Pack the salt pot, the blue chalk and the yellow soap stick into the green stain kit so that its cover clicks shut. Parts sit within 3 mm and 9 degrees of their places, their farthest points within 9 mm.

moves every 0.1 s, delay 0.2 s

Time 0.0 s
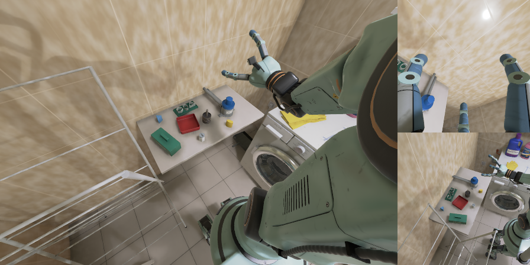C553 R539561378462506592585463537142t500418647i571541647m429541647e531505258

hold
B503497500
B511490500
B519484500
B522482500
B517485500
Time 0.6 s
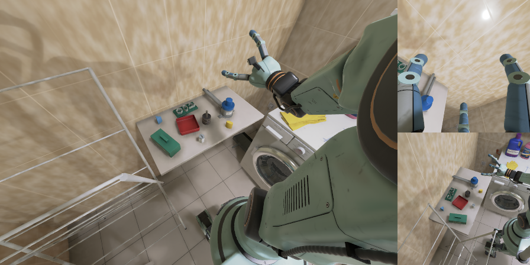C553 R539561378462506592585463537142t500418647i571541647m429541647e531505259

B508493500
hold
hold
hold
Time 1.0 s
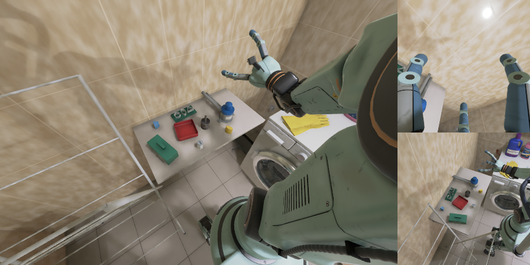C553 R539561378462506592585463537142t500418647i571541647m429541647e531505258

hold
hold
hold
Rt500501500i499500500m501500500
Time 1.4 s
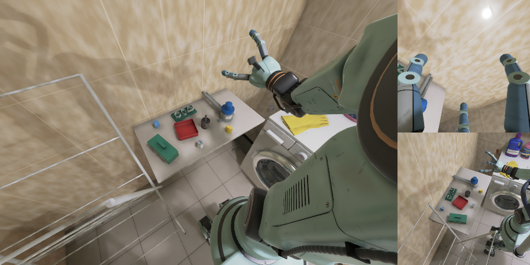C553 R539561378462506592585463537142t500418647i571541647m429541647e531505258

R500503500499500499500t500512500i490494500m510494500
R501508501497500498500
R501515501494500497500t500511499i491495499m509495499
R501522500492499496500t500507499i491495499m509495499
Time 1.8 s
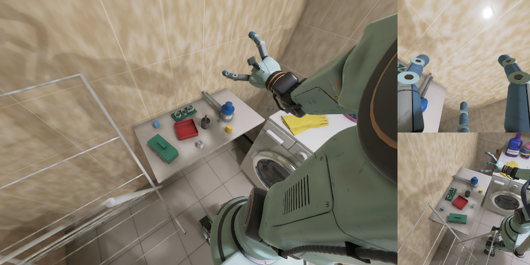C553 R539563378462509592585463538129t500428647i563536647m437536647e531505258

R501526500490499495500t500506500i490495500m510495500
R502529501489499494500t500505500i490494500m510494500
R502530502488499493500t500506500i489494500m511494500
R502530502488499493500t500507500i490494500m510494500
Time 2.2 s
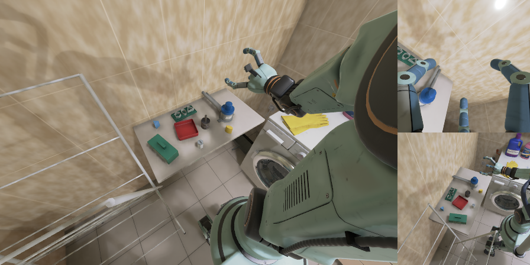C553 R539574378462524589581463544108t500436647i552530647m448530647e533505261

R502529501488498494500t500508500i490494500m510494500
R501529501488498494500t500508500i490494500m510494500
R501530501488498494500t500508500i495497500m505497500
R502530501489498494500t500509500i496497500m504497500
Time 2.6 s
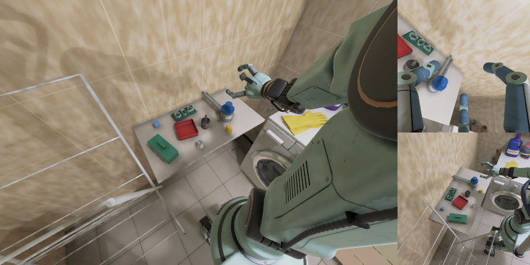C553 R540588379463543582577464553084t500445647i541524647m459524647e535505267

R502529501489498494500t500509500i497498500m503498500
R501529501488498494500t500501500i497498500m503498500
R501530501488499494500t500509499i486492497m514492497
R502530502489499494500t500505500i499499500m501499500
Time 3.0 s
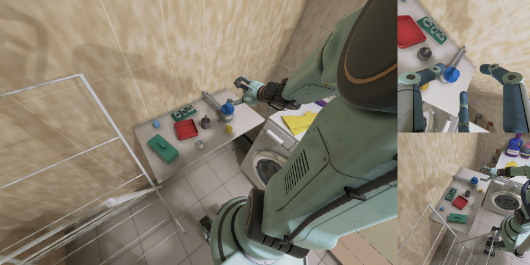C553 R541601379465560572572467561071t500454647i536521647m464521647e537506274

R502530502489498495500
R501529502488497495500t500502500
R501530502488497494500t500501500
R502530502488498494500i501501500m499501500
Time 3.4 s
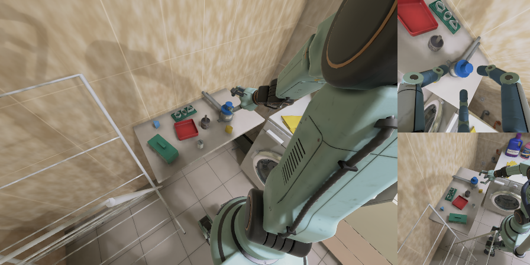C553 R542615379469574560567473569064t500459646i534519646m466519647e540508284

R501529501488498495500
R501529501489498495500
R501530502489497495500
R502530502489497495500
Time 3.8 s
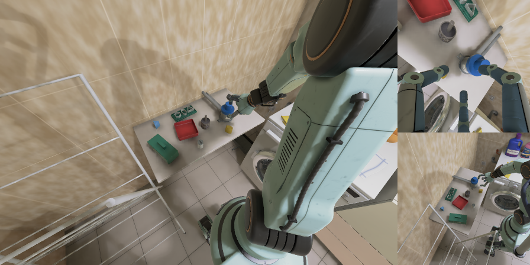C553 R542628380473586544563481575065t500460646i535520647m465520647e542512295

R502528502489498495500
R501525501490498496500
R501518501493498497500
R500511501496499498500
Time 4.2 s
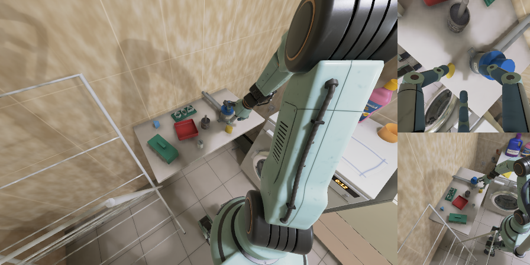C553 R543641380478593529559489580065t500460646i535520647m465520647e543517306

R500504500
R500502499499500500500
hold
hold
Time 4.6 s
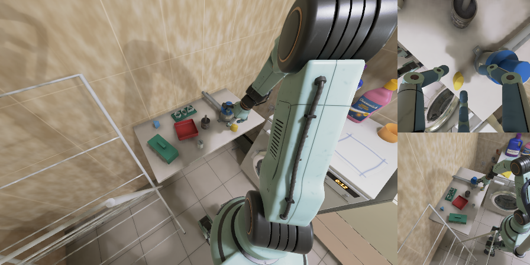C553 R543644380479595525558492581065t500460646i535520647m465520647e543519309

hold
R506502499500498500500t500504500i496498500m504498500
R512505498500497500500
R514507498500496500500t500504500i496498500m504498500
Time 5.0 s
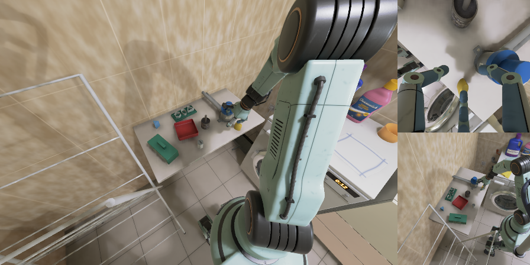C553 R544644380479595524557492582064t500460646i535520647m465520647e544519310

R514506499500496500500t500504500i496498500m504498500
R508504499t500504500i496498500m504498500
R503502500i496498499m504498499
R500501500t500510497i487492495m513492495
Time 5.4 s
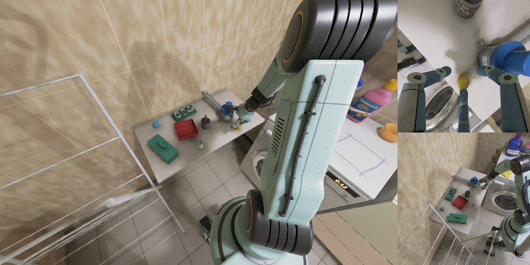C553 R549647379477595523553492584053t500466646i530517647m470517647e546521311

Rt500503500i495497499m505497499
Rt500509497i489493496m511493496
Rt500496502i506503503m494504503
R501500500t500497501i504502502m496502502
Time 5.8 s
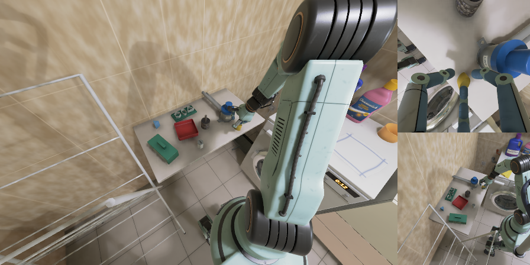C553 R549647379478595523553492584035t500472645i521512644m479512644e546521312

R507499503t500496502i506504503
R513499506m498501501
R516499507
R516500506500501500500
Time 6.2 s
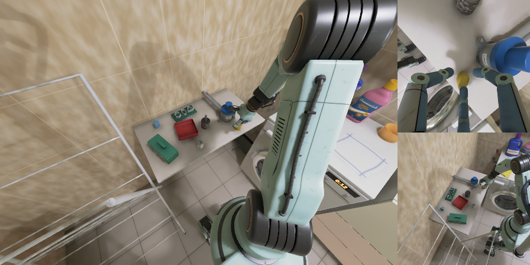C553 R551647380478595523553492584043t500470646i525514646m475514646e547521312

R509500504
R503501501
hold
hold
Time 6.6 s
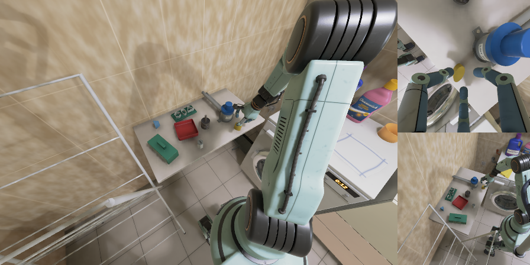C553 R557647382478595523554492584043t500470646i525515647m475514646e550523314

hold
R499504500
R499509500
R500515500
R501520500t500504500i497498500m503498500
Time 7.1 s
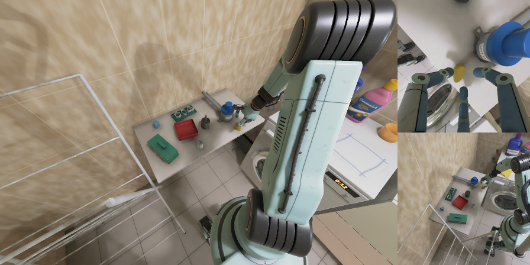C553 R556649382478595524554492584043t500470646i525515647m475515646e550524315

R500518500t500503499i496497499m504498499
R500512500t500504500i497498500m503498500
Rt500502499i497498499m503498499
R500501499t500501501i500500501m500500501
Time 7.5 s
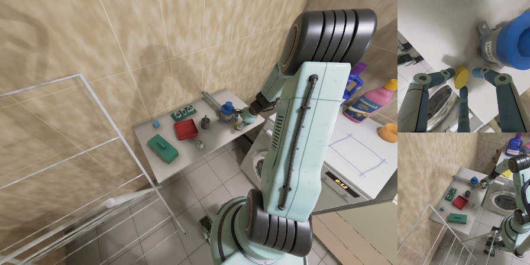C553 R556656382478595524554492584037t500473646i522513646m478513646e551527319

Rt500502500i496498499m504498499
Rt500503501i497498501m503499501
Rt500505500i496498500m504498500
Rt500504500i497498500m503498500
Rt500505500i496498500m504497500
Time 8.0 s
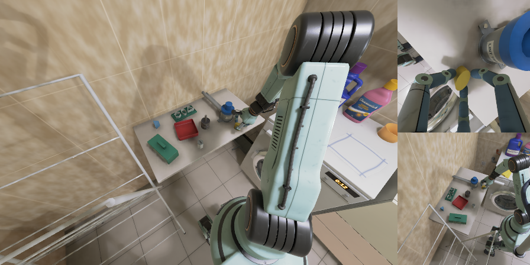C553 R557656382478595524554492584030t500476647i519511646m481511646e551527319

Rt500501500i499500500m500499500
Rt500504498i496497498m504498498
Rt500504498i495496497m505497497
Rt500506498i494495497m506496497
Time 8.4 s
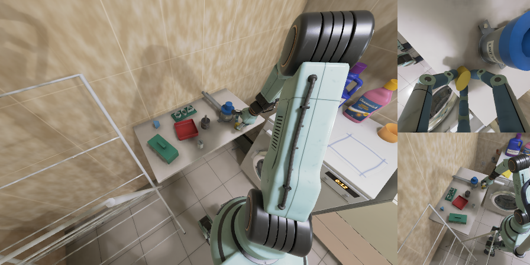C553 R557656382478595524554492584026t500479647i518511647m482511647e551527319

Ri495496498m505496498
hold
Ri496497499m504496499
hold
